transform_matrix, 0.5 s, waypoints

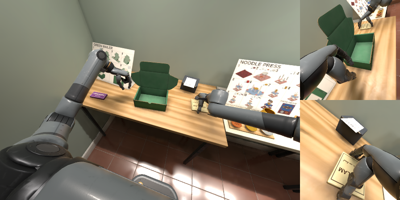R 669 -157 811, 3 7 -100, 100 4 3, 96, tips 17 -19 118, 29 109 122, 6 114 121, -19 112 118. L 559 329 936, -18 -17 -97, -71 70 1, 10, tips 17 -28 124, 25 -65 125, 6 -44 75, -13 -40 66. Head 18 47. Camera 126 25 1353, 65 21 -73, 31 -95 0
right matrix: -0.038 0.999 0.026 0.669 0.997 0.036 0.069 -0.157 0.068 0.029 -0.997 0.811; gripper: 0.096; thumb: 0.017 -0.019 0.118; index: 0.029 0.109 0.122; middle: 0.006 0.114 0.121; ring: -0.019 0.112 0.118
left matrix: -0.680 -0.711 -0.179 0.559 -0.691 0.703 -0.170 0.329 0.246 0.008 -0.969 0.936; gripper: 0.010; thumb: 0.017 -0.028 0.124; index: 0.025 -0.065 0.125; middle: 0.006 -0.044 0.075; ring: -0.013 -0.040 0.066
head: 0.312 0.820

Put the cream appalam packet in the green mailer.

right matrix: -0.038 0.999 0.023 0.669 0.997 0.036 0.069 -0.158 0.068 0.025 -0.997 0.810; gripper: 0.091; thumb: 0.017 -0.001 0.124; index: 0.028 0.095 0.127; middle: 0.006 0.108 0.122; ring: -0.018 0.101 0.122
left matrix: -0.680 -0.711 -0.179 0.559 -0.691 0.703 -0.170 0.329 0.247 0.008 -0.969 0.936; gripper: 0.011
